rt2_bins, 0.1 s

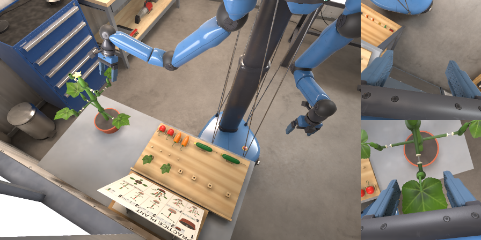R 101 -799 346, 37 -20 -91, -47 -88 0, 78. L 274 216 225, 0 0 -100, 0 100 0, 94. Base. Camera 787 -318 1158, -49 -7 -87, -11 99 -2

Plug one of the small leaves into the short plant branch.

0 127 129 132 128 128 128 45 128 128 128 128 128 128 0 128 128 128
